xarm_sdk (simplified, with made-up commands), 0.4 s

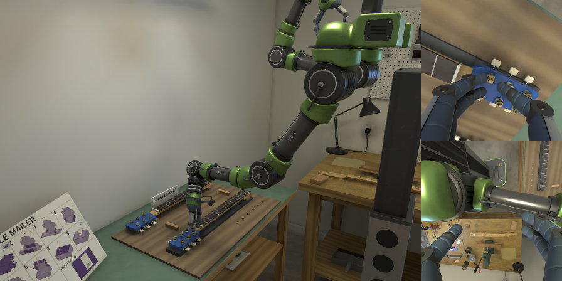R 222 -274 1747, -17 4 -98, 99 0 -17, 90, tips 0 -54 146, 12 53 147, -12 53 147. L 581 216 950, 0 0 -100, -35 93 0, 14, tips 0 16 145, 12 -15 147, -12 -15 147. Base. Camera -156 1220 1672, 53 -81 -27, -84 -55 1
right.set_servo_cartesian([222.4, -274.4, 1747.0, -170.1, -2.5, 89.8])
right.set_gripper_position(606)
right.move_thumb(0.0, -54.0, 145.8)
right.move_index(11.5, 53.0, 146.8)
right.move_middle(-11.5, 53.0, 146.8)
left.set_servo_cartesian([581.0, 215.8, 950.2, -179.8, -0.2, -159.2])
left.set_gripper_position(93)
left.move_thumb(0.0, 16.2, 145.3)
left.move_index(11.5, -14.8, 146.8)
left.move_middle(-11.5, -14.6, 146.7)
base.move(0.0, 0.0, 0.0)

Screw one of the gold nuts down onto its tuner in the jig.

right.set_servo_cartesian([222.1, -274.1, 1747.1, -170.1, -2.4, 89.7])
right.set_gripper_position(608)
right.move_thumb(0.0, -54.3, 145.8)
right.move_index(11.5, 52.6, 146.8)
right.move_middle(-11.5, 52.6, 146.8)
left.set_servo_cartesian([580.4, 215.3, 933.7, -179.8, -0.2, -131.7])
left.set_gripper_position(91)
left.move_thumb(0.0, 16.0, 145.5)
left.move_index(11.5, -14.7, 146.8)
left.move_middle(-11.5, -14.8, 146.8)
